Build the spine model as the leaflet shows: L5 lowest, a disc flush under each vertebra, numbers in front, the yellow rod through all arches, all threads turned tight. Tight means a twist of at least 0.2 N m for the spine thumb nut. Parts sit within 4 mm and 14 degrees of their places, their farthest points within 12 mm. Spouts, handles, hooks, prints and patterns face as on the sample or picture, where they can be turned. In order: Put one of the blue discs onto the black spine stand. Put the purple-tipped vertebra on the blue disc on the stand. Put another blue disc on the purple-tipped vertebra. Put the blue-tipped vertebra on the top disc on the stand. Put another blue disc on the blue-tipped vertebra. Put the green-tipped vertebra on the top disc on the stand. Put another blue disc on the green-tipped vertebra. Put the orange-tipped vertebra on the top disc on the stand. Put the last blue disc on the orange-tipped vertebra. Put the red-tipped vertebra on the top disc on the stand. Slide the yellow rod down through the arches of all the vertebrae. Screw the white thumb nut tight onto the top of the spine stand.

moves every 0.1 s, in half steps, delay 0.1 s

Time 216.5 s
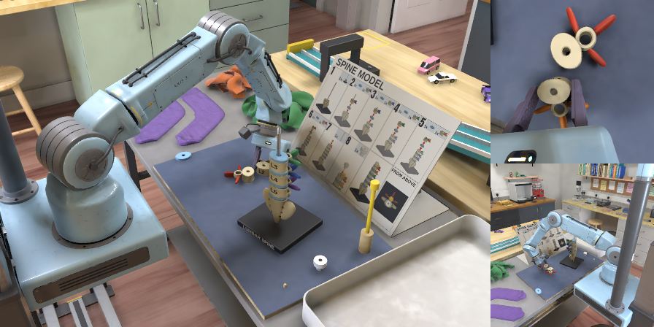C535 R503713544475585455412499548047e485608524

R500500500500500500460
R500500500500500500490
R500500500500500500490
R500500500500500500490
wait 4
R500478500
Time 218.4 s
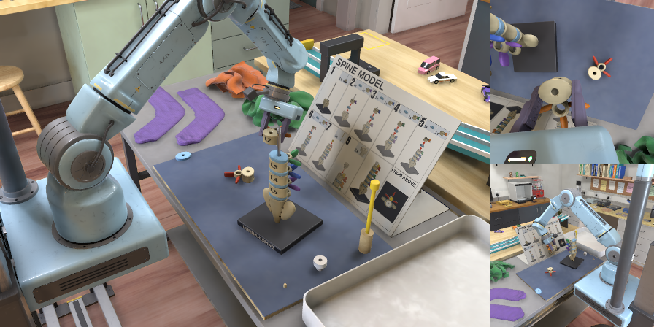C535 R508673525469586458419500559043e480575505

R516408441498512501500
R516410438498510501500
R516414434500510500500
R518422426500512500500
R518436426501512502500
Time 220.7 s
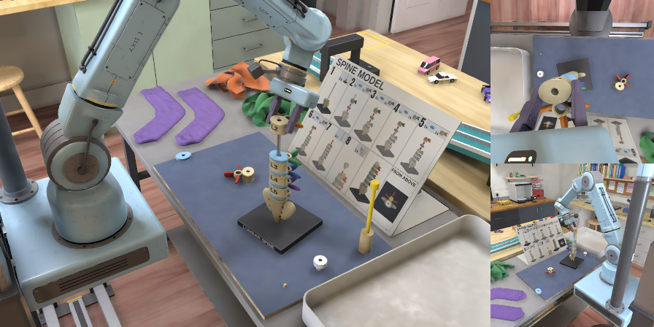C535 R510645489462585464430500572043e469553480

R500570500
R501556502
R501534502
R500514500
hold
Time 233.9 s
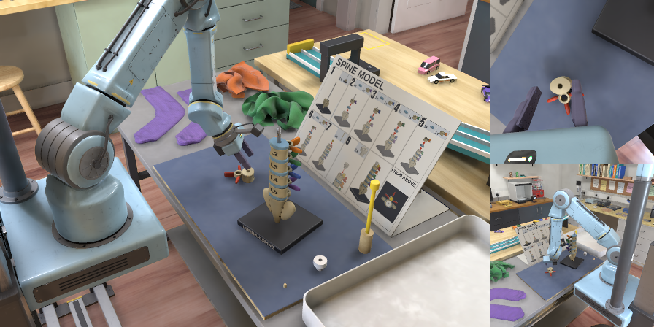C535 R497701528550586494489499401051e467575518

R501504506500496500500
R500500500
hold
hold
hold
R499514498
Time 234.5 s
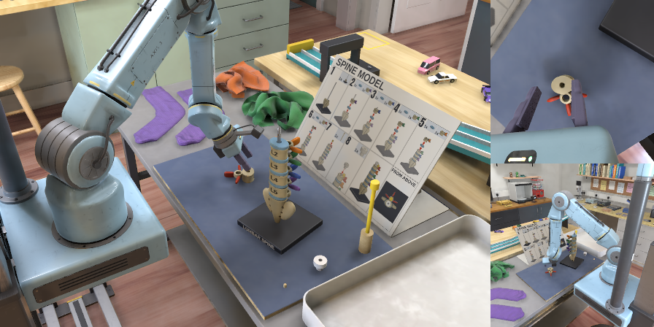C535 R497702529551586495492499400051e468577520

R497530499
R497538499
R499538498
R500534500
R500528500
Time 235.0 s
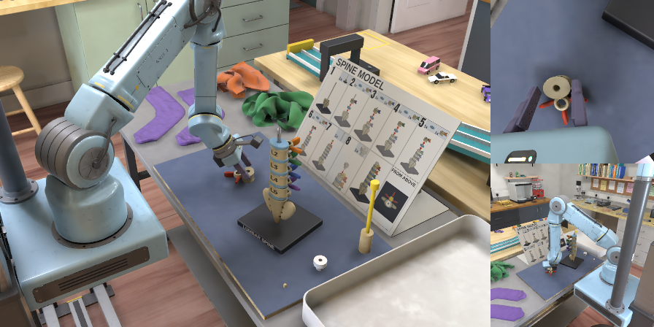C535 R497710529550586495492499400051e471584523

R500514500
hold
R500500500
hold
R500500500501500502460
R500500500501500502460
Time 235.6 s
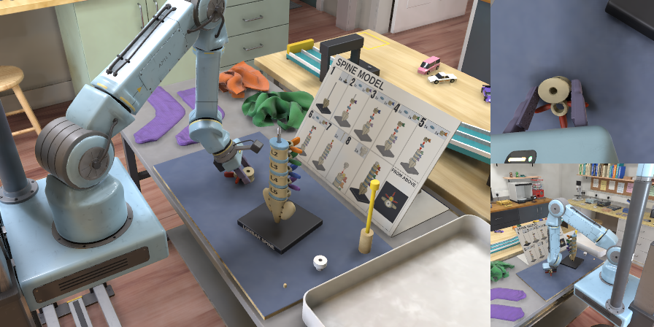C535 R497713529550586495492499400051e473588524

R500500500500500500460
R500500500500500500460
R500500500500500500490
R500500500500500500490
R500500500500500500490
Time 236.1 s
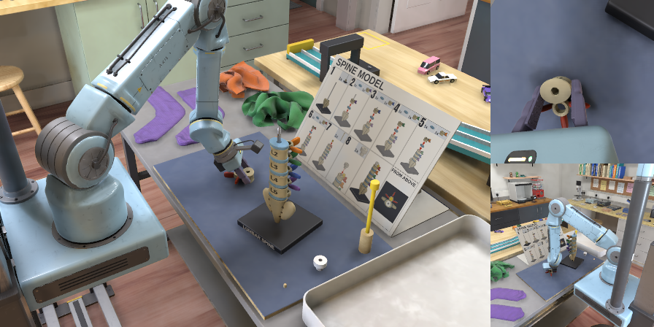C535 R497713529550586495492499400041e473588523

hold
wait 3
R499478498500502500500
R500454496500508500500
R503436486500526500500
R506430475500544500500e481440462
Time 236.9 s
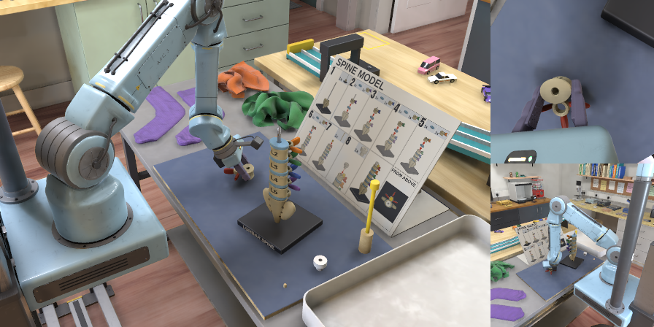C535 R497708528550586494489500401041e471583522

R507428470500554500500e491444451
R508430467498556501500e492450453
R506430471498558501500
R506428471500560500500
R507430470500560500500
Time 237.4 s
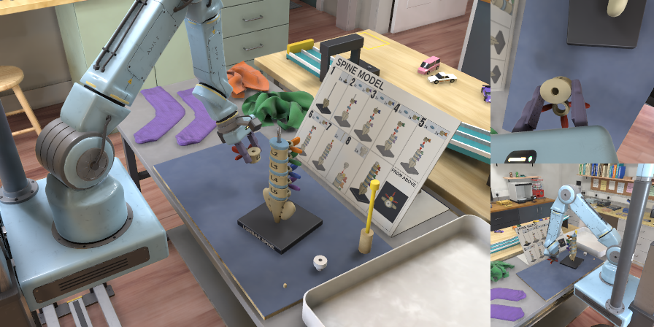C535 R499689521542586471445499417041e468568510

R508428471500560500500
R510428475498558501500
R510428475499558503500
R512430474500560500500
R515430474500560500500
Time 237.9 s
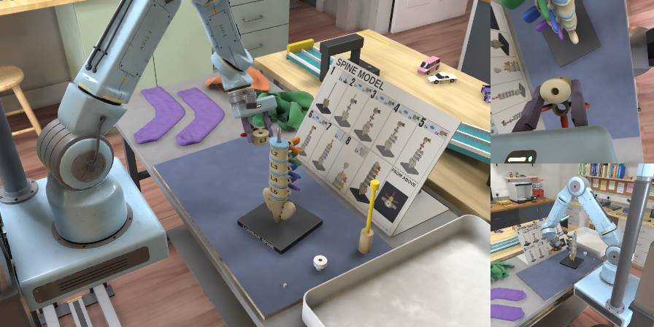C535 R502670514520586453409499458041e466559498

R514430477500558500500
R516430476498558501500
R518432475498560501500
R522436475500560500500
R524440471500558500500
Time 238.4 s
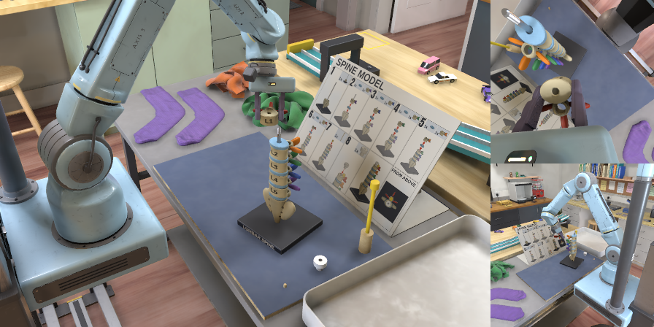C535 R506650507493586449401499514041e465554489

R525446468498558501500
R529464463498554501500
R532484460498550501500
R528496462500540500500
R522500470500528500500
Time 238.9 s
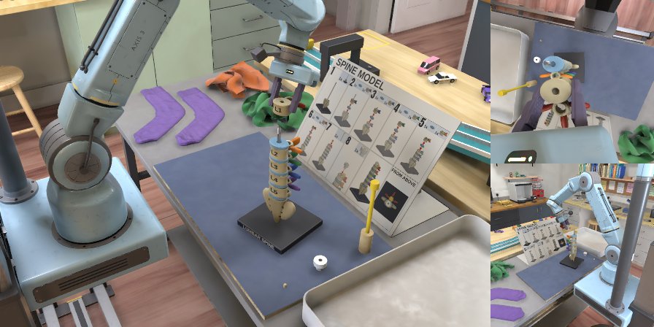C535 R513639498468585459422500562041e469554483

R513500483500516500500
hold
hold
hold
hold
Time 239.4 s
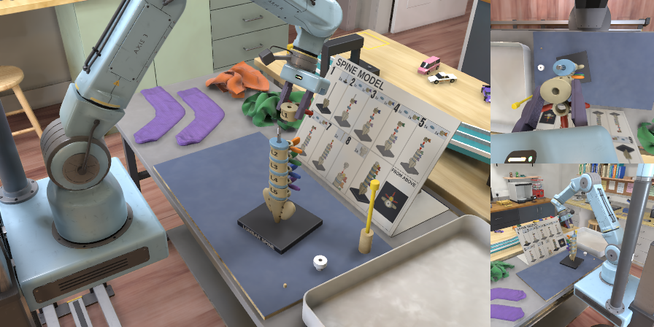C535 R516639494462586465431500573041e471555481

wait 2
R485502488500498500500
R473506475500496500500
R471508471500496500500
R480512479
R491516489500498500500
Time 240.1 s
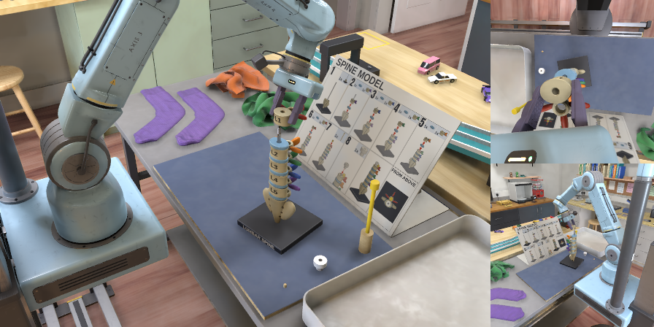C535 R512640489463586464430500571041e468552479

R498518497
R498532501
R500544500
R500540500
R500528500
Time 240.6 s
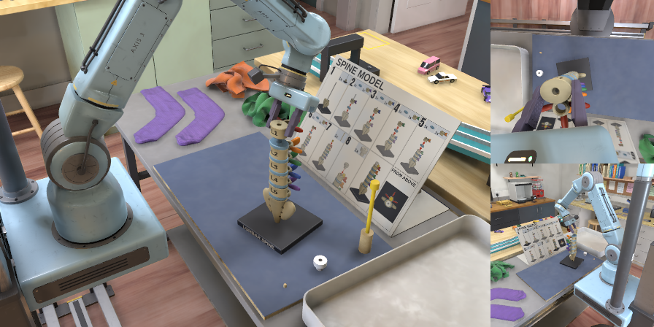C535 R511648488463585463429499570041e471554480

R500514500
hold
hold
R500502500501500502511
hold
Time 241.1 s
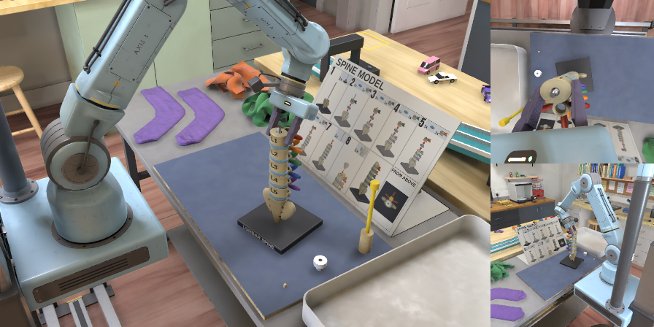C535 R510651488463585463429500570041e472555480

hold
hold
R500500500
R498500504
R501490509
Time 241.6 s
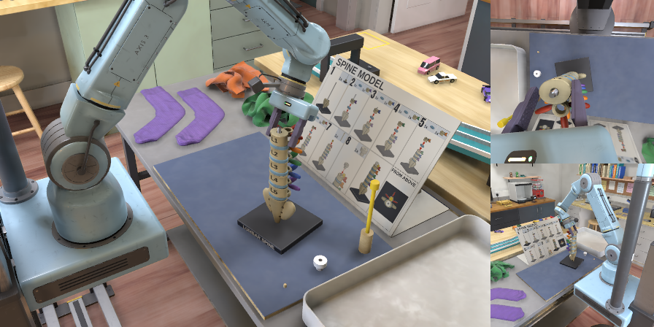C535 R510651488463585463429499570052e472555480

R508474514
R523458514501500497500
R539442514502502496500
R553446498507506493500
R567466471512508488500
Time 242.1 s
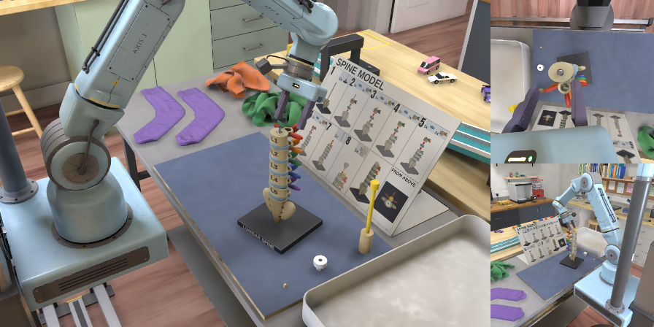C535 R517641492465587465430500571052e471555480

R575492450516512483500
R580516444516514481500
R580534446517514478500
R578544452517512478500
R581550455517512478500
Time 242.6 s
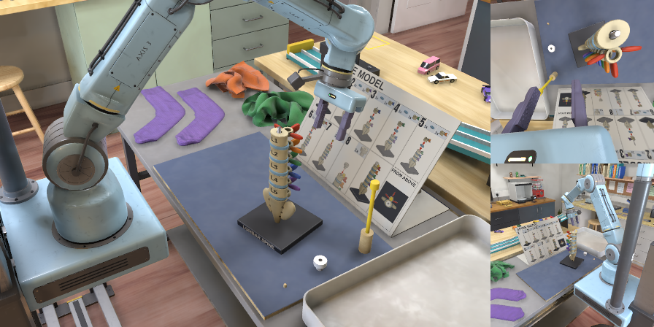C535 R537643479477596482438500579052e477557472

R581554460515514479500
R577556465512514478500
R573556467512512478500
R562548471512510481500
R546536479508508486500
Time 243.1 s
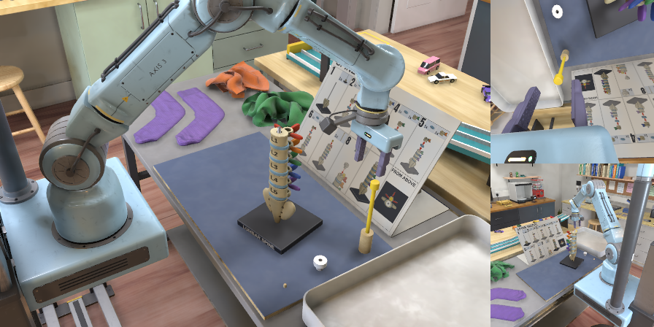C535 R558657469494600497448500585052e489566464

R524520490504504491500
R511508498
R502502499
hold
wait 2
R501516502500500500475
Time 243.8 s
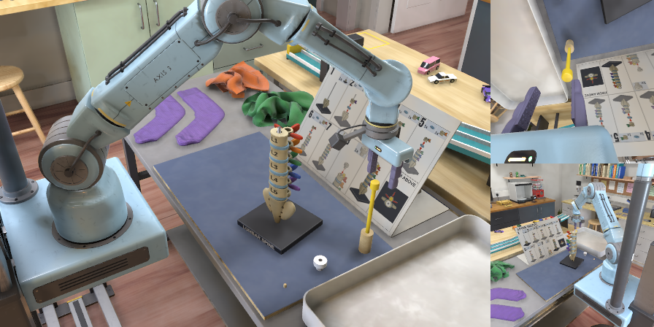C535 R563661467499600499450500587052e492569461

R502532503
R502536503
R501530502
R500516500
R500506500
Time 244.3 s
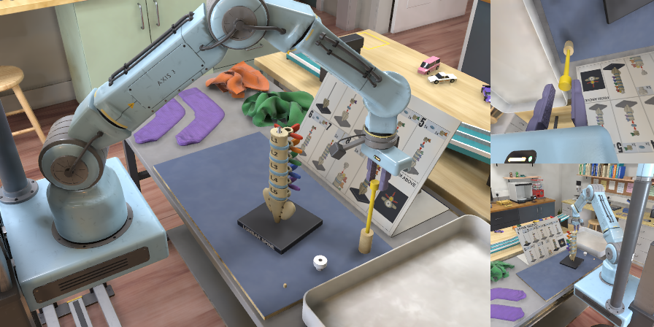C535 R563668467499600499450500587027e495572461

hold
hold
R500500500500500500473
hold
hold
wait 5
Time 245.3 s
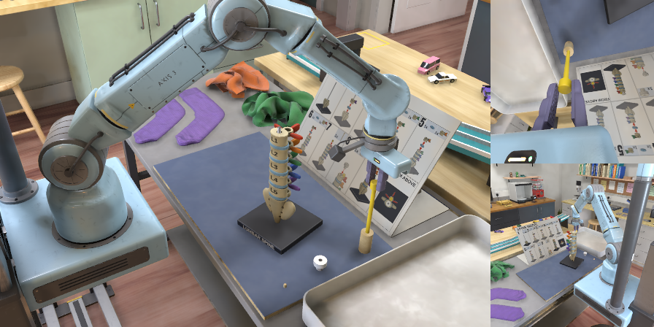C535 R563669467499600499450500587018e495573461

hold
hold
hold
hold
R500480500
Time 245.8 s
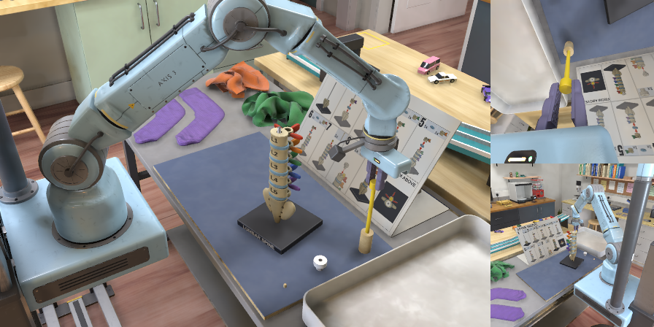C535 R563669467499600499450500587017e495573462

R500456500
R499432498
R498422501
R489420509
R480424517500496500500
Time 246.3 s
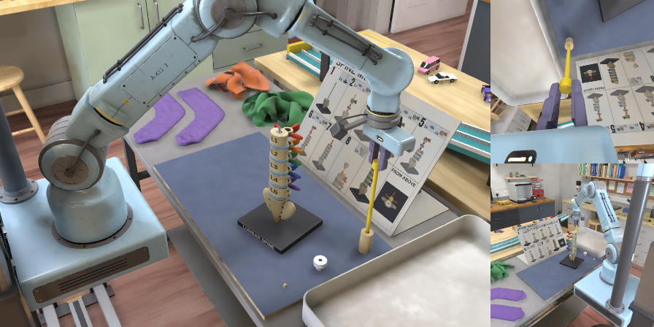C535 R563653467500600499450500587017e491567461

R469422526500494500500
R458418535500492500500
R451416539500490500500
R450414538501490502500
R449416539501492502500
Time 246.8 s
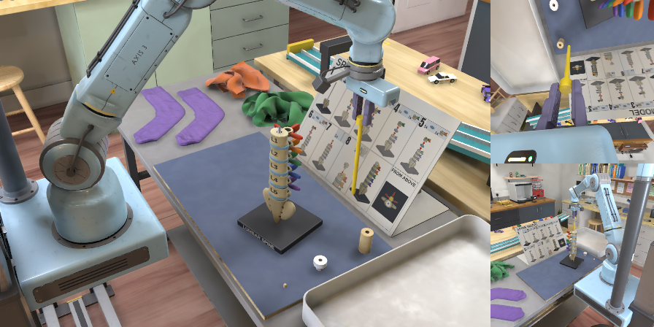C535 R552631476500600499444500583017e477556463

R449418539500492500500
R446418538500490500500
R443418537500490500500
R440422537500490500500
R437426534500490500500
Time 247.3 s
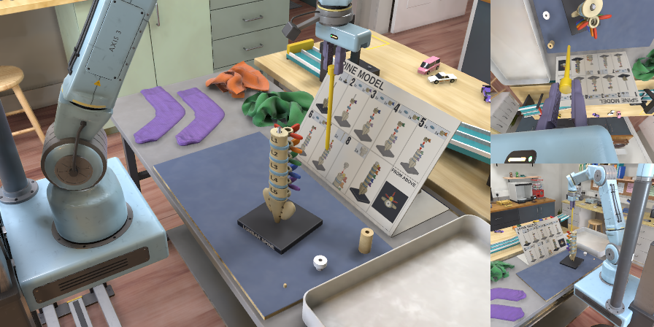C535 R538609486500600499437501578017e461546465

R432432530501490502500
R428444523499492503500
R438466514498494501500
R454488505500494500500
R478500499
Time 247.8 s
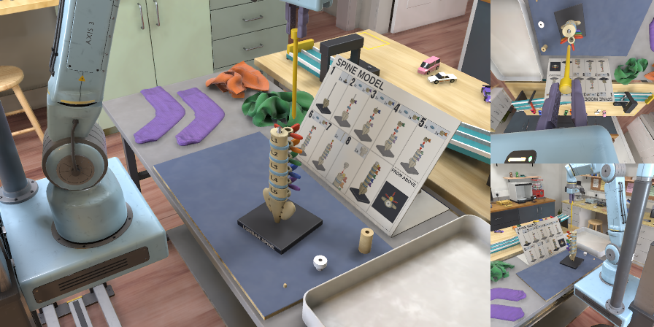C535 R520595492500600499432501573017e445539464

hold
hold
hold
hold
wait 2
R500516500
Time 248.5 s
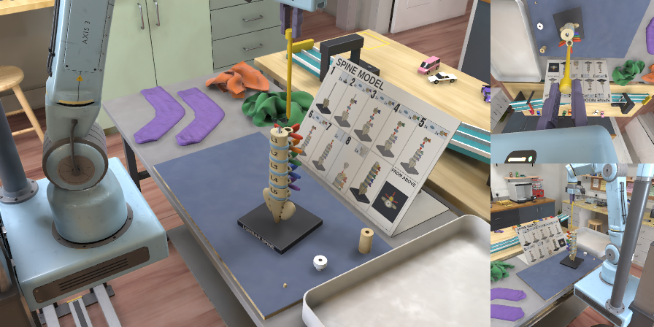C535 R518595492500600499431500572017e442538463

R500532500
R500536500
R500532500
R500534500
R500538500
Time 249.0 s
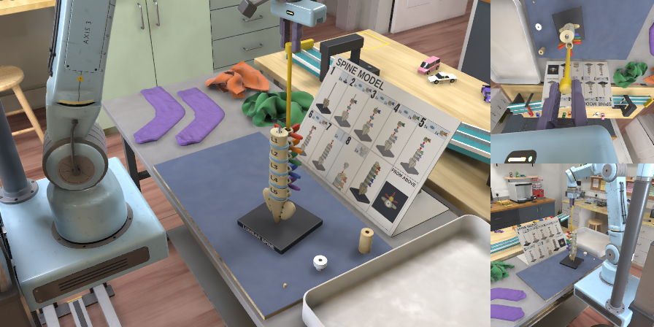C535 R518603492500600499431500572017e443538464

R500550500
R500562500
R501568502
R500568500
R500568500
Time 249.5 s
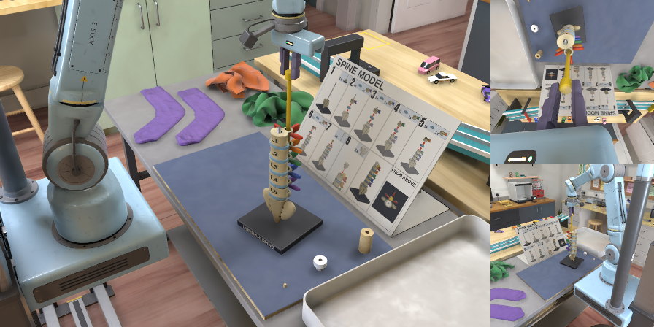C535 R518618492500600500431500572017e446539464

R500570500
R500568500
R499568498
R500568500
R500564500
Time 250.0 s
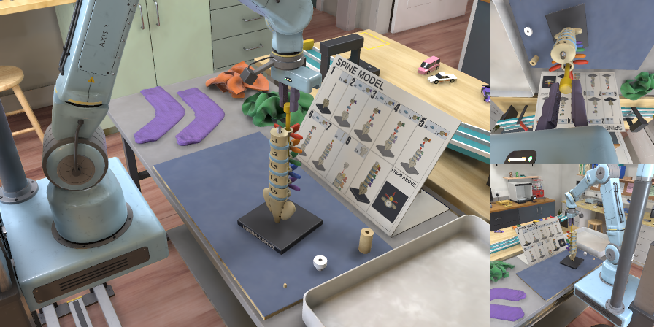C535 R518637492500600500431500572017e453542467

R500550500
R498534501
R498516501
hold
R500502500501500502500
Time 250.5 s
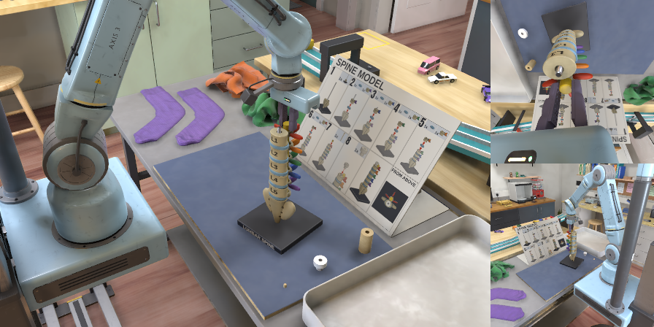C535 R518647492500600500431500572017e459545468

hold
hold
hold
R500502500500500500520
hold
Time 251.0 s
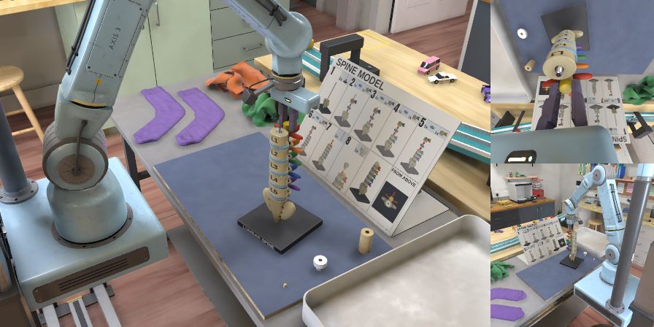C535 R518647492499600500431499572018e459545468

hold
hold
hold
hold
hold
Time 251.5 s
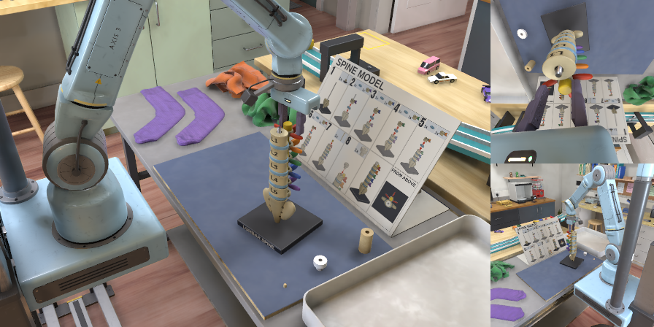C535 R518647492499600500431499572037e459545468

R497498502
R495488503
R497468502
R503456489500496500500
R509456469500486500500
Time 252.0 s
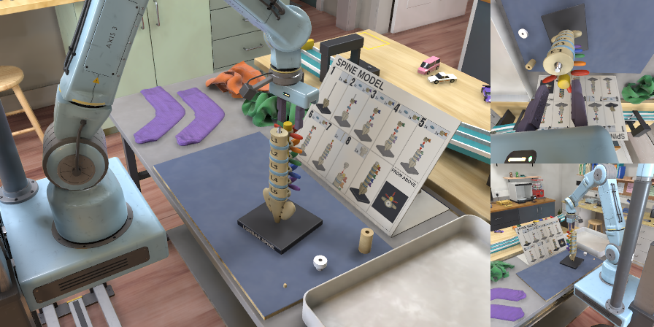C535 R517643492499600500431499572037e457544468

R519470446500476500500
R523490427500468500500
R524514424500464500500
R522536433499462498500
R518554445499462498500
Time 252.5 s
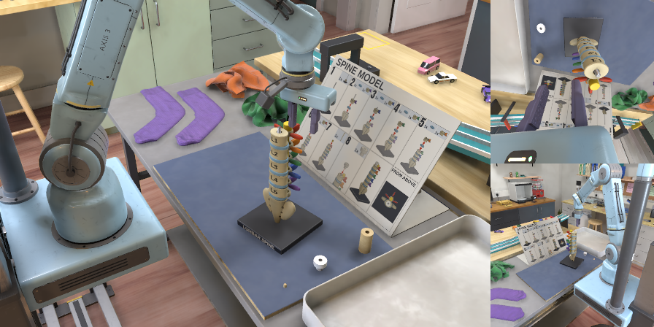C535 R523640476499600500414499551037e456543461

R514566454500462500500
R514574461500462500500
R513582464500462500500
R511586468500462500500
R512586469501462497500
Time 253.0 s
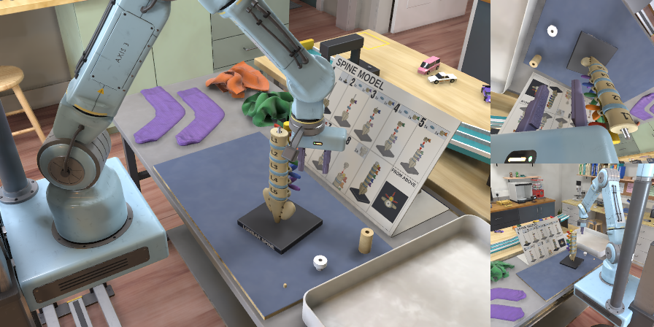C535 R526659464499600500401499517037e469549455

R512588469501462497500
R511588468500462500500
R511586468500462500500
R513588468499462498500
R513586471499464498500
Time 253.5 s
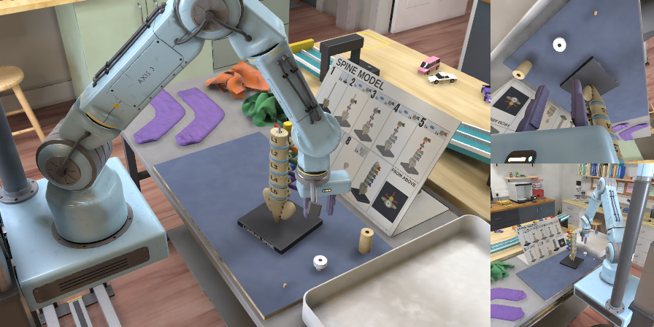C535 R530683456499600500402500480037e485562448

R513584471500464500500
R511572472500468500500
R509554480500476500500
R505530490499486498500
hold
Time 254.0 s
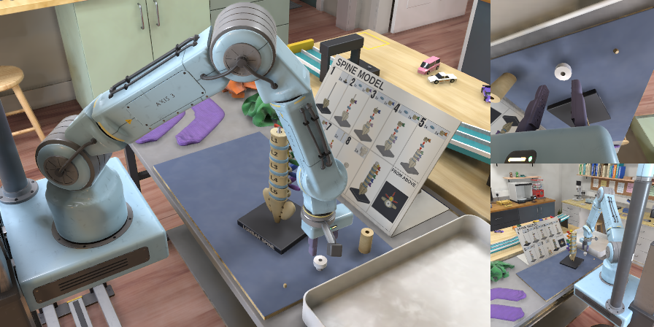C535 R532702450499600500411499454037e497577441

hold
hold
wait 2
R498508501501504502500
R497518502501510502500
R497528502500512500500
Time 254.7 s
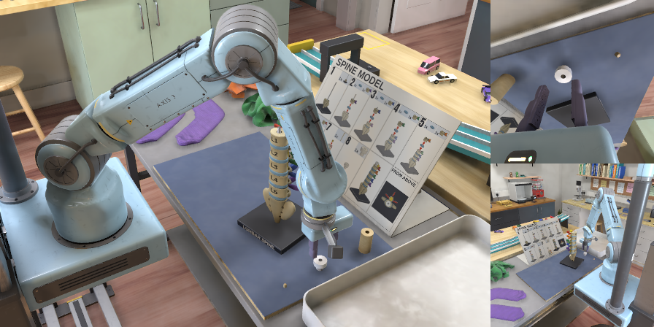C535 R532703449500600500411500454037e498578441

R498532504500510500500
R499532503
R500526500
R500514500
hold
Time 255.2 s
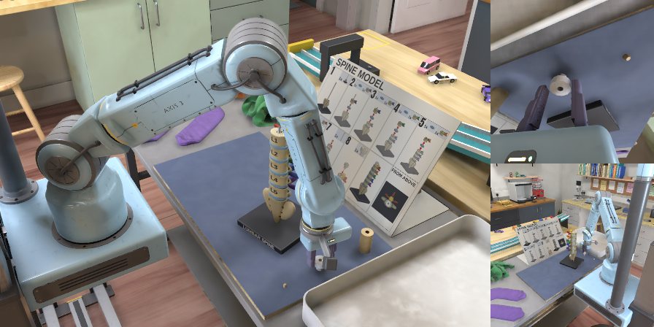C535 R532711450499600501408499460037e502584443

hold
hold
R500500500500500500462
hold
hold
hold
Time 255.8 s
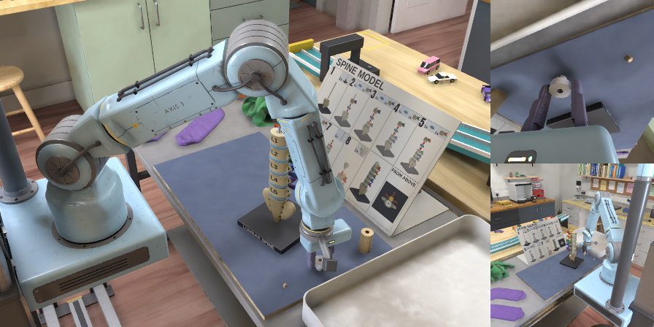C535 R532711450499600501408499460027e503585443

hold
hold
hold
hold
R500476500
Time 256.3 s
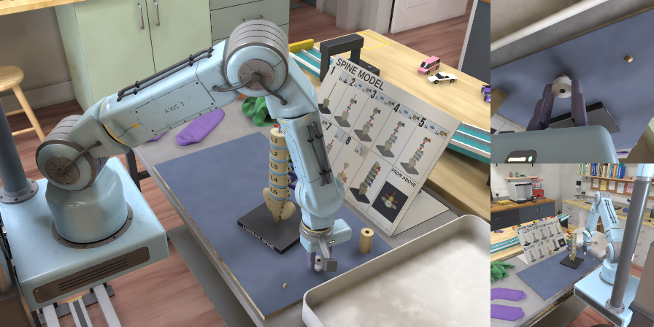C535 R532711450499600501408499460026e503585443

R500450500
R497428502500498500500
R494416506500492500500
R491406515500480500500
R484400524500468500500
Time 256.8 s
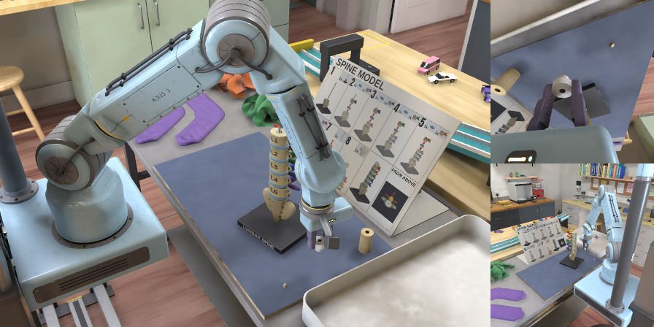C535 R531695451500600500410500456026e495574442

R481396530500458500500
R479396531501456502500
R480396533501456502500
R481396535500456500500
R481396538500454500500
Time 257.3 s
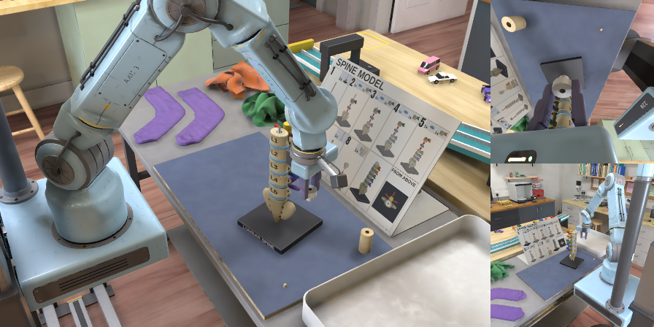C535 R526666459500600500434500425026e477556440

R478396541501452502500
R478400544501452502500
R475404548500450500500
R472420557500448500500
R468440562500450500500
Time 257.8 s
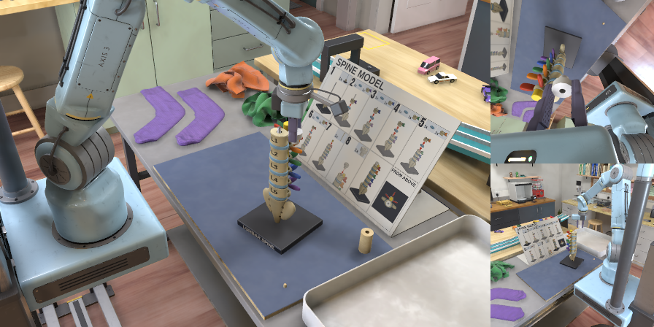C535 R520639471500600500475500403026e458544443

R473472556500462500500
R480500540501476502500
R489508521
R497504507500498500500
hold
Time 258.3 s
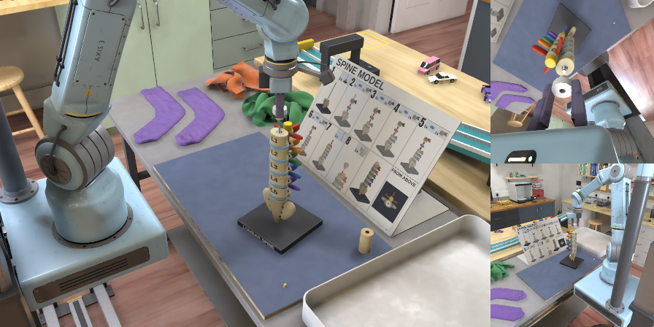C535 R514635482500600500500500400026e453542447

hold
hold
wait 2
R498514501
R498528501
R498528501
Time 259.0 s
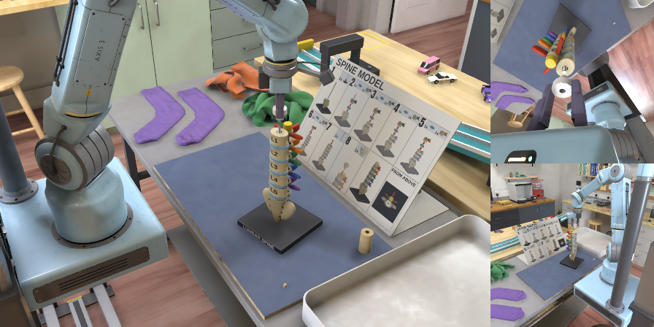C535 R514636482500600500500500400026e454542447

R498520501
R500514500
R502514499
R500514500
R500512500
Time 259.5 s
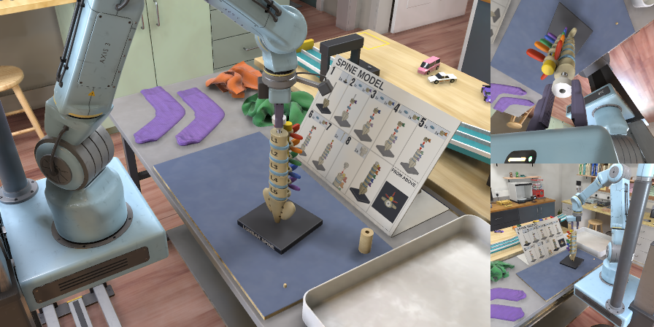C535 R514641482500600500500500400026e457543447

hold
hold
R496506500500516500500
R494506501500538500500
R491506501500566500500
